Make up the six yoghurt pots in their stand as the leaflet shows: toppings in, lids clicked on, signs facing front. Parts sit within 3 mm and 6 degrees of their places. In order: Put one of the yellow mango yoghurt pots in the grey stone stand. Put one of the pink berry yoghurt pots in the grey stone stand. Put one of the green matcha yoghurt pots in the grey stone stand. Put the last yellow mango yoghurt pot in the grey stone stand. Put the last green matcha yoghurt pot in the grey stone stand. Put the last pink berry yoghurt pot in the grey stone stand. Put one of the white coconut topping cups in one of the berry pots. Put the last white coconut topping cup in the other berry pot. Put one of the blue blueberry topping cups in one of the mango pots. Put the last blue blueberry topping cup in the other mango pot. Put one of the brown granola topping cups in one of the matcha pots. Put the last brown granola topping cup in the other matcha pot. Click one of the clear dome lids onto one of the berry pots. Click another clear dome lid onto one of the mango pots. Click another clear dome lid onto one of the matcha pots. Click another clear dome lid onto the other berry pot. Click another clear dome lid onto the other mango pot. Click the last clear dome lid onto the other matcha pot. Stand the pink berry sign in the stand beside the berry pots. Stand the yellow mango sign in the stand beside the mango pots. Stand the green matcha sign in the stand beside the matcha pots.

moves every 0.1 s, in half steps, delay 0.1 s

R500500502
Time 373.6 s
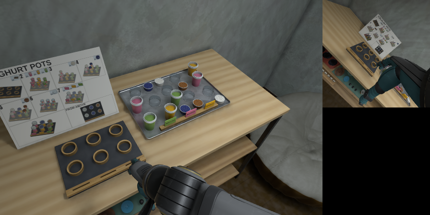C547 R493625302500600500448500585080t513490603i518589604m503590605e572557238

B502497500
B508491499
B516481497
B524472495
B530464494
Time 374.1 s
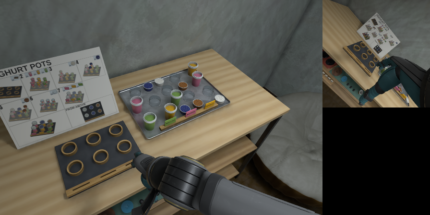C547 R496625308500600500448500586080t513490603i518589604m503590605e573557243

B535458494
B539453493
B541450493
B541449493
B540451493
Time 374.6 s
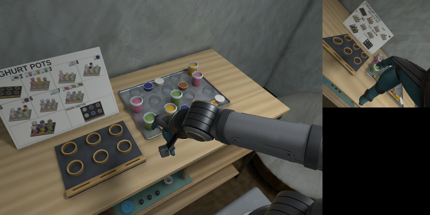C547 R508625340500600500451500587080t513490603i518589604m503590605e583557271

B538454493
B534459493
B528466495
B521475496
B514484497
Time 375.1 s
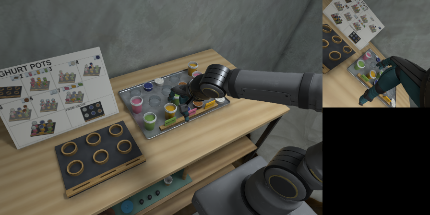C547 R521625370500600500453500588080t513490603i518589604m503590605e595557302

hold
hold
hold
hold
hold
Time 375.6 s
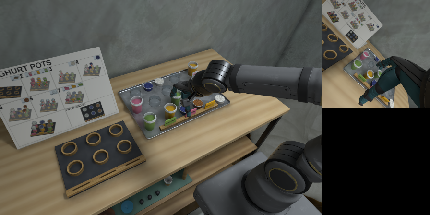C547 R521625371500600500453500588080t513490603i518589604m503590605e596557304

hold
hold
R506504520498504502500i500498501m500499500
R511510541498510506500t500512503i500493502m500496501
R522516573497518510500t500502501i500498501m500498500
R529522596495526514500t500508502i500494501m500496500
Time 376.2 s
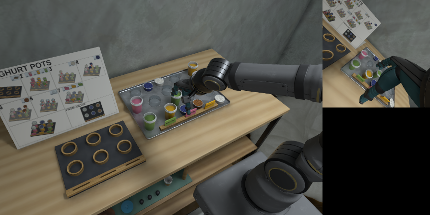C547 R523627378497600499458500591077t513496605i518584606m503587606e594556306

R537528619496532520500t500522502i499485502m500491500
R541534635496536522500t500498500i500501500m500499500
R543536645498538524500
R545536647500540524500
R545536645502540524500
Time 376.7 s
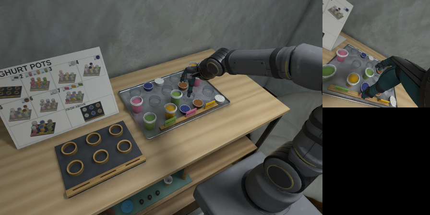C547 R531634408479598499485498599076t513495605i518584606m503585606e584556323

R545536645504540524500
R545536645506540524500
R545536645508540523500
R545536643508538523500
R545536643510538523500
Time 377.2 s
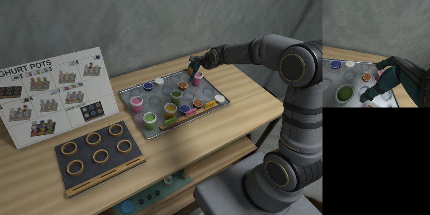C547 R540642439464593509514496599079t513493604i518585606m503585606e578561341

R543536643512538523500
R541536641514540521500
R539538639514538521500
R538540633515536519500
R535544618513532517500
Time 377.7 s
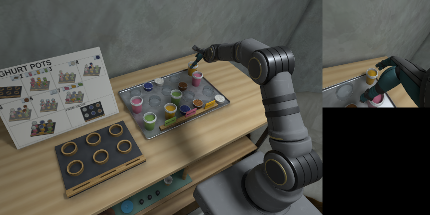C547 R551651475454583531547493588079t513493604i518585606m503585606e572583366

R525548596513526513500
R512548557509516507500
R504544526
R498528504
R500512500
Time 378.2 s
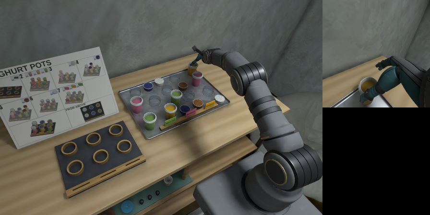C547 R554662489454579540557492581079t513493604i518585606m503585606e569600374

hold
hold
R500512498
R498528496
R496546498
R492552503
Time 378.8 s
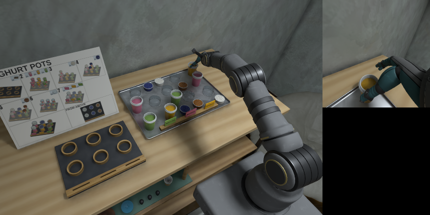C547 R554665488454579541557491581079t513493604i518585606m503585606e569602375

R492550505
R492538505
R496522502
hold
hold
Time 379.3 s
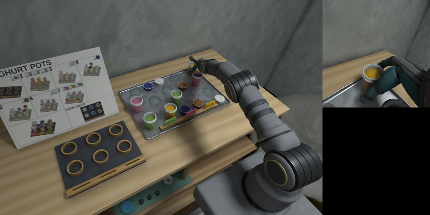C547 R553674489454579541557492581079t513493604i518585606m503585606e568609376

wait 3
R502498502
hold
R502498502
hold
hold
R500498500502502502500t500506500i500497500m500495500
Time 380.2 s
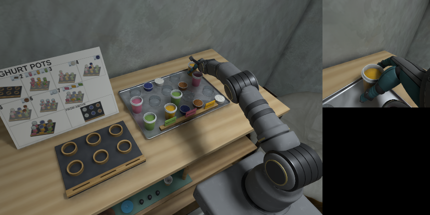C547 R553674489454579541557491581079t513493604i518585606m503585606e568609376

Rt500512500i500491500m500490500
R500500500500502500500t500512500i500490500m500489500
Rt500511500i500491500m500489500
R500500500500502500500t500512500i500491500m500488500
Rt500513500i500491500m500488500
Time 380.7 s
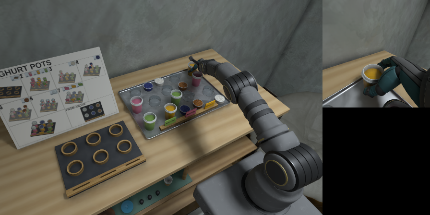C547 R553674489454578542559491581053t513507605i518573606m503572606e567609376

R500498498500502500500t500499500i500491500m500488500
R500496498t500502499i500501499m500500499
R500482498t501510499i500500499m500500499
R498462498t501520497i500498499m500500498
R491430491500498500500i500494500m500496499
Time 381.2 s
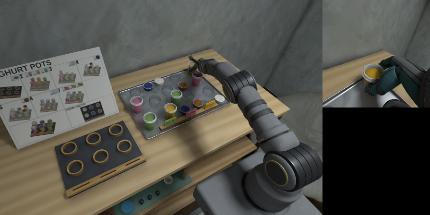C547 R553671489455578542559491580043t513513604i518569605m503568605e566607375

R478408478500494500500t501517497i500490499m500491498
R456404451500488500500i500489499
R432416427500482500500
R411446409500476500500
R400472397500474500500
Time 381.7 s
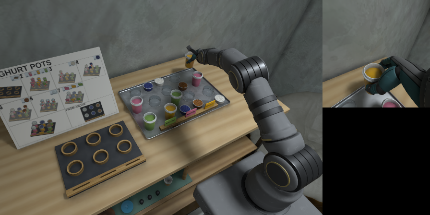C547 R541653477450578538551491586041t512513604i518568605m503567605e564587366

R396492394498472500500
R395498392498472500500
R396500394498472500500
R396502394500472500500
R396502394500472500500
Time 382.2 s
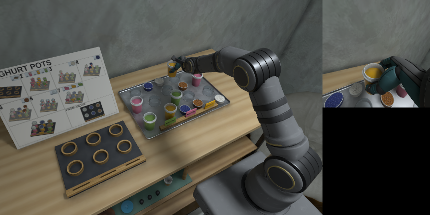C547 R519652454444578527533491594041t512513604i518568605m503567605e561577355

R396500394500472500500
R396500394500472500500
R396500394498472500500
R398500394498472500500
R398500396498472500500e470496454
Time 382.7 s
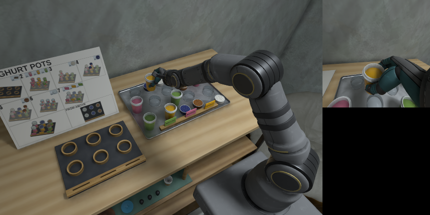C547 R491652426439578513509491599041t512513604i518568605m503567605e554572342

R398500396500472500500e466500454
R396500396500472500500e469504456
R398500396500474500500e471508462
R398500394500474500500
R398500394500472500500
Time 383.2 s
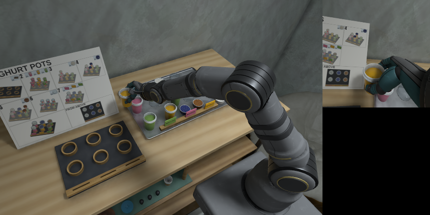C547 R469653403438579500489491599041t512513604i518568605m503567605e548572334

R398500396500472500500
R400504399500474500500
R404512405500476502500
R426534423500480502500
R450554448500486502500
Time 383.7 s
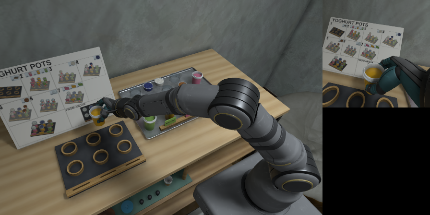C547 R444656377440579487467491594041t512513604i518568605m503567605e538579326

R474558474498492500500
R491548491
R500526500
R502510502
hold
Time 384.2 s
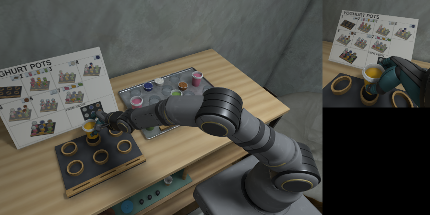C547 R440665374440579484464491593041t512513604i518568605m503567605e535585327

hold
hold
R504506496
R505514492498500498500
R503524492
R502526494
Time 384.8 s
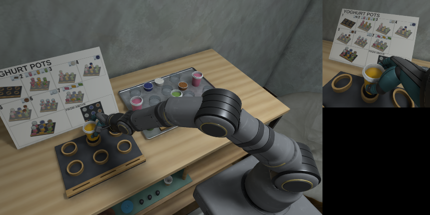C547 R441668373441579484464492593041t512513604i518568605m503567605e534586327

R502526498
R502524500
R502514502
hold
hold
